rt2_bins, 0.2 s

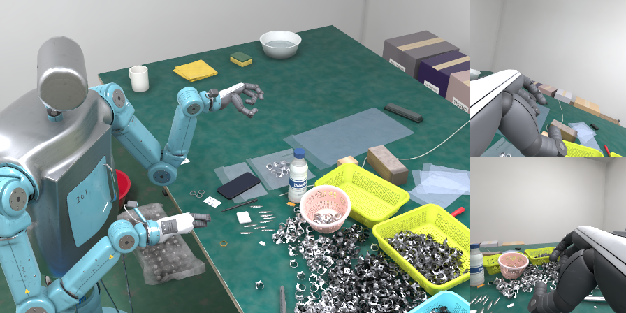R 442 52 216, 25 79 -56, 89 5 46, 26, tips 16 18 107, 16 73 108, 6 44 74. L 492 442 378, 90 10 -42, -1 -97 -25, 26, tips 16 -18 107, 16 -74 108, 6 -43 74. Camera 980 -1091 1311, -29 77 -57, 94 34 -1

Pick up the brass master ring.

0 126 146 113 105 119 142 192 128 129 128 128 126 128 128 128 128 139 99 100 127 140 84 191 129 127 128 128 127 128 128 128 128
